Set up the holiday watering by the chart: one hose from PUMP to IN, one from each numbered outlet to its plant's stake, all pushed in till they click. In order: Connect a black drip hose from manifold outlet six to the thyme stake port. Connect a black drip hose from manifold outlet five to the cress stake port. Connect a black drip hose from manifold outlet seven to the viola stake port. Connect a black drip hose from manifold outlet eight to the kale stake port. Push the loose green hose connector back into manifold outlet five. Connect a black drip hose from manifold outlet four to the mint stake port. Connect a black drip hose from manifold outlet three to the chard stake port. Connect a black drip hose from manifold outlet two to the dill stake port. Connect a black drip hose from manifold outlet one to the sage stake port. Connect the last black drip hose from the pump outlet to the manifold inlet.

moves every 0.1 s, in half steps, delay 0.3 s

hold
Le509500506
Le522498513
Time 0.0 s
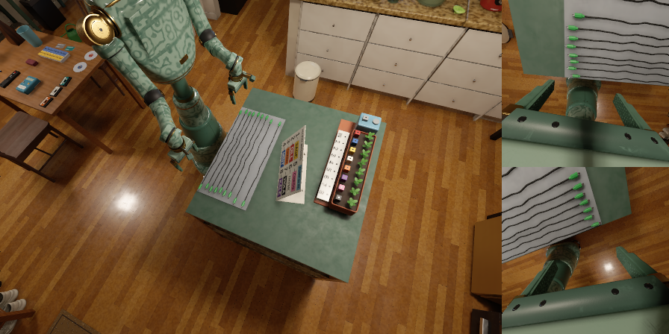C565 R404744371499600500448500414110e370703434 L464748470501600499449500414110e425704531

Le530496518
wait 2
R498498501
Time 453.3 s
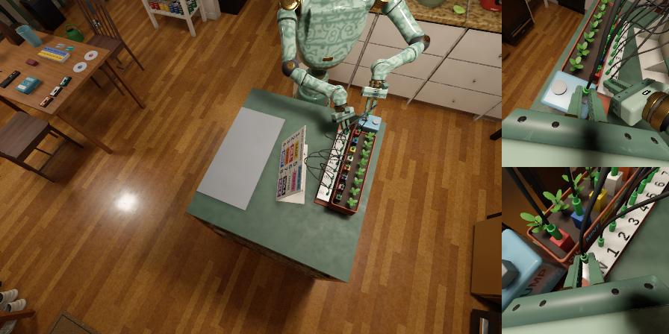C565 R606786425526571434407500462013e532732499 L632763441484571431403500522013e699727522

L498510501
L500512500
L498514501
L498516501
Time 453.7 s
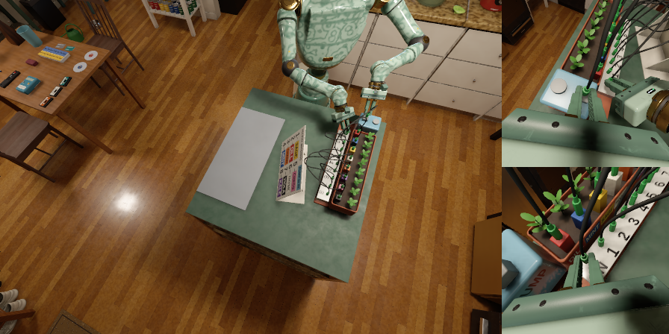C565 R606786425527571434407500462013e532732499 L632765441484571431403500522013e699728522

R502500499 L500520500
L500522500
L501526502
L498530501
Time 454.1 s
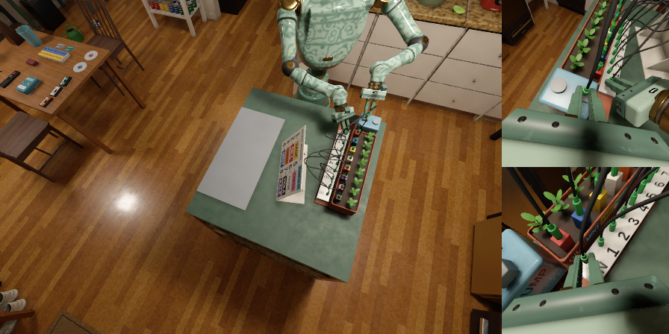C565 R606786425526571434407500462013e532732499 L632766441484570430402500522013e698729523

L500526503
L500532503
L500502497500500500500
L500502500504500499500
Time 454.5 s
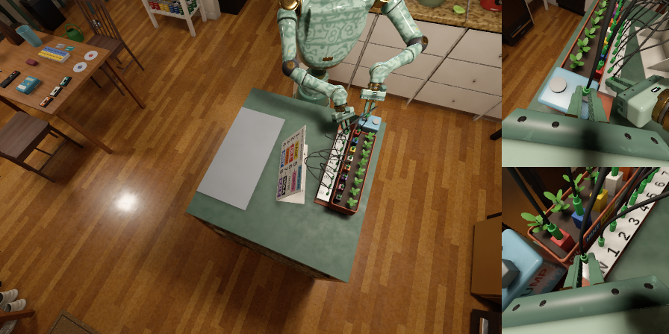C565 R606786425527571434407500462013e532732499 L632767441484569430402500522013e698730523

hold
hold
hold
hold
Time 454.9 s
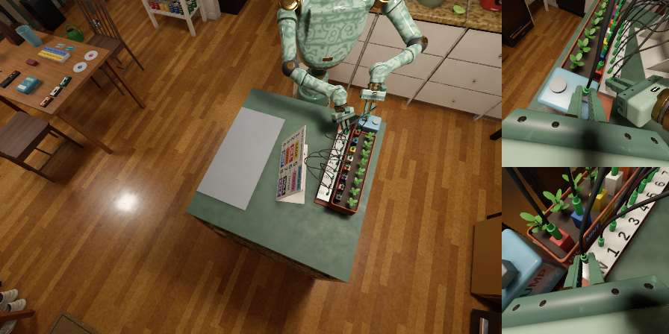C565 R606786425526571434407500462013e532732499 L632767441484569430402500522013e699730524

hold
R500502500 L500502503504502499500
R499506496
R499508496
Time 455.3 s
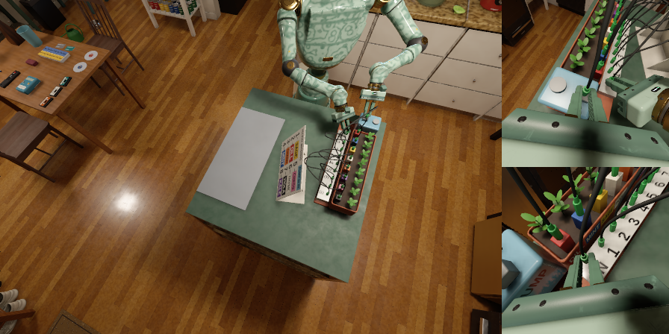C565 R606786425526571434407500462013e532732499 L632767441484569430402500522013e698730523

R499508498
R500508500
R500510500
R500510500
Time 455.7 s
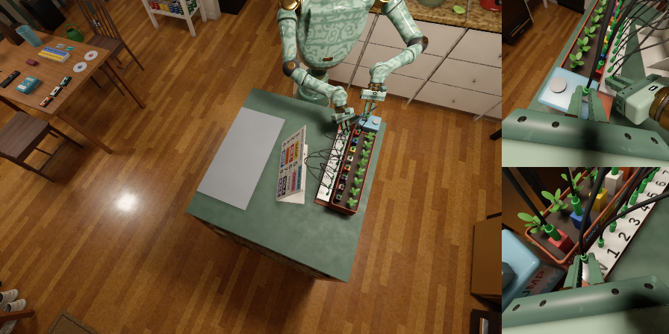C565 R606787424526571434407499462013e533732500 L632767441484570431403500523013e698729523

R498510501
R500510503
R501514504
R501516504
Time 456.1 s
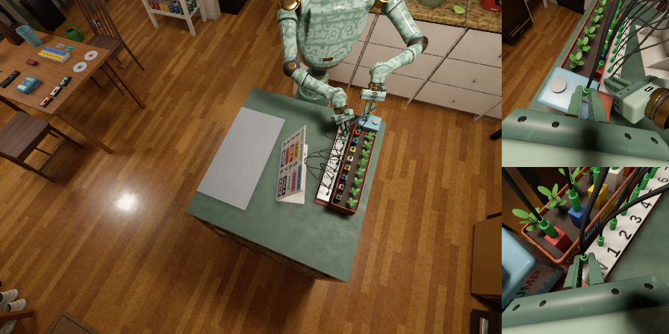C565 R606789424526571434407499462013e534732500 L632767441484570431403500523013e698729523

R501520504
R501522504
R501526504
R501528504
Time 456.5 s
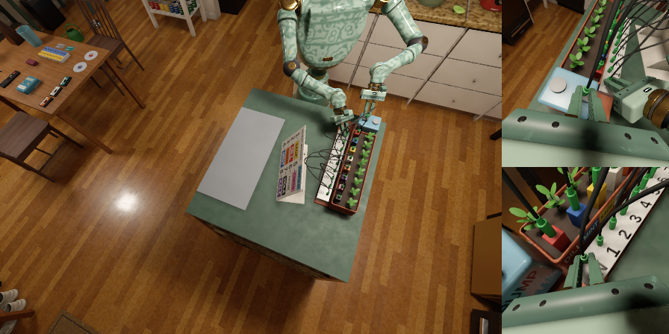C565 R606790424527570433407499462013e534733501 L632767441484570431403500523013e698729523

R500500500500500500500 L500500500500500500500
R501500502503500500500
hold
hold
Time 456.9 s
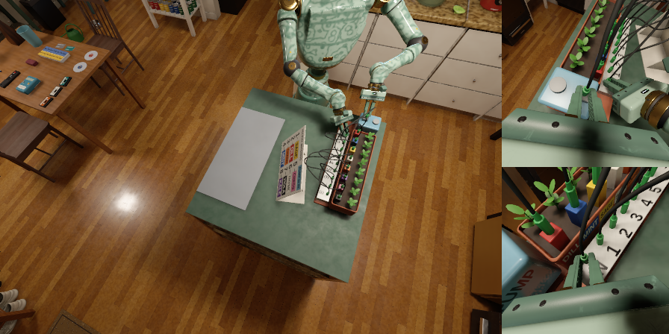C565 R606791424527569433407499462013e535734501 L632767441484570431403500523013e698729523

hold
hold
R502500503503500500510 L500500500500500500510
R501500504
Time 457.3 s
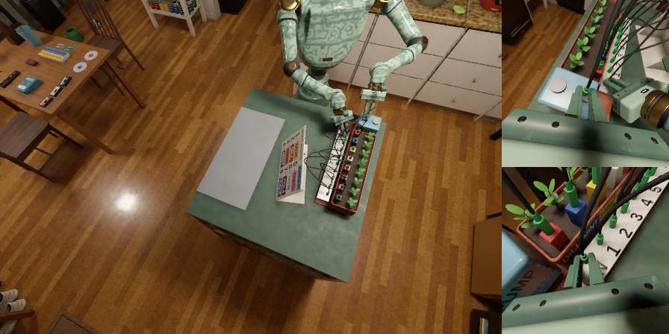C565 R606791424526570433407499462013e535734501 L632767441484570431403500523013e698729523

hold
R498500501
hold
hold
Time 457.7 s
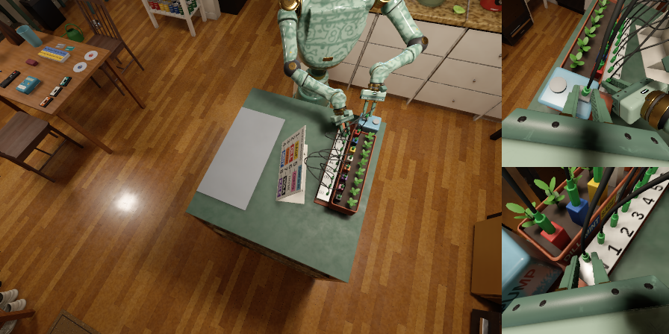C565 R606791424526570434407499462023e535734501 L632767441484570431403500523023e698729523

hold
R498492504 L501494502
R496482508 L502488506
R494466512 L503478510
R493448515 L502470513
R493424515 L502458513
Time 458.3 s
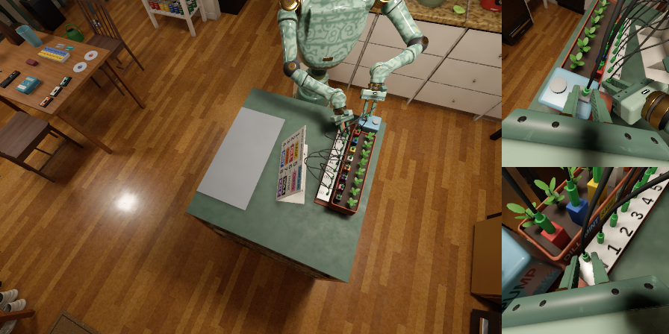C565 R606791425526570434407499462023e534734501 L632767441484570431403500523023e698729523

R492406513e469466481 L503446510
R492394513e472456479 L502432509
R493390515 L502426509
R493388518501500502500 L502424513
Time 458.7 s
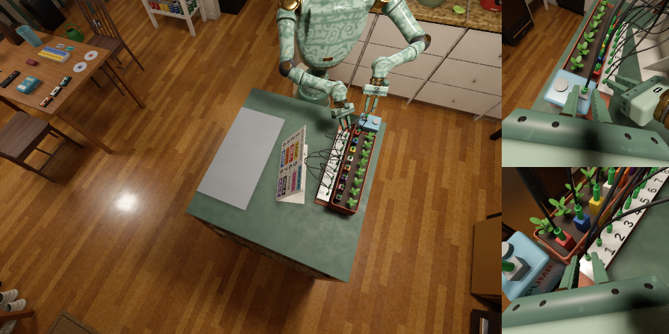C565 R605778428526570434407500462023e528732500 L633759444484570431403500523023e700727523

R493388520 L503426518
R490392527 L501434532
R491400539e484454485 L500444547
R491418556e483458487 L500454557
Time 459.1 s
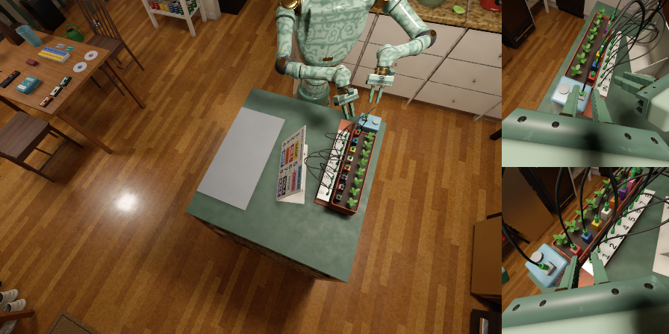C565 R603755431526570434407499462023e523723496 L633744446484570430403500523023e703720521

R494436569 L498464558
R496456562 L497476550
R497472547 L498484534
R499488526 L499492518
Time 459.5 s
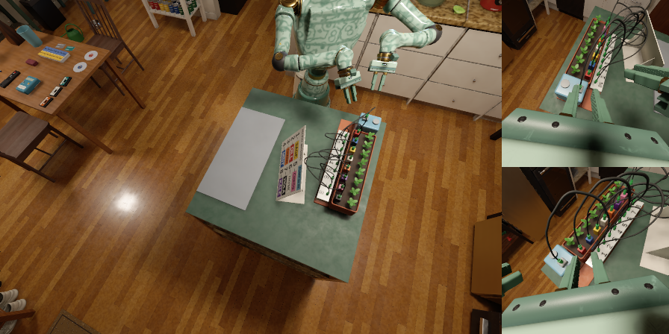C565 R602735441527570434407500462023e519714493 L633733456484570430403500523023e706715522

hold
hold
hold
hold
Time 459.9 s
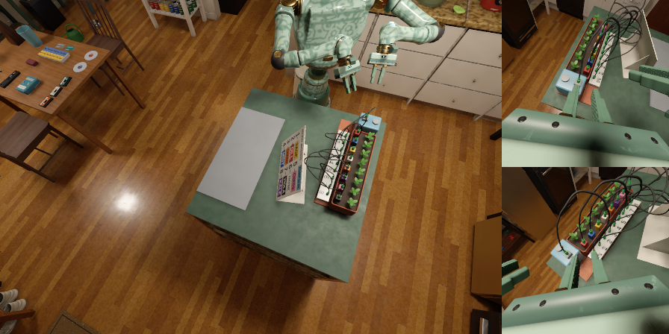C565 R601730449527570434407500462023e518712492 L633730462484570430403500523023e707712522

hold
hold
hold
hold
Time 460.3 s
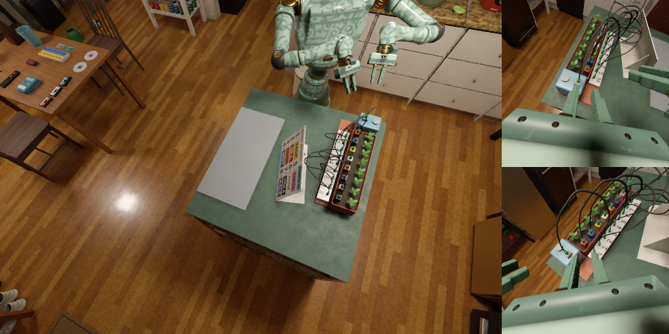C565 R601730449526570434407500462023e518712492 L633730462484570431403500523023e707712522

hold
hold
hold
hold
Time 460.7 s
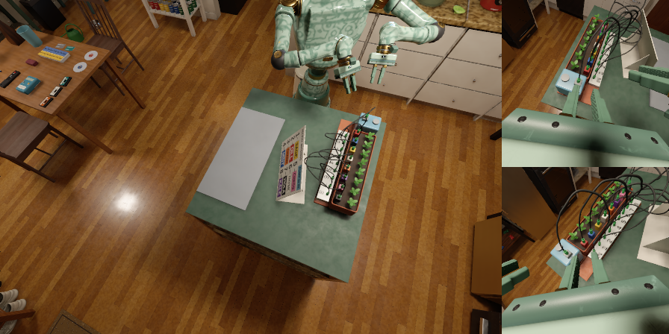C565 R601730449526570434407500462023e518712492 L633730462484570431403500523023e707712522

done
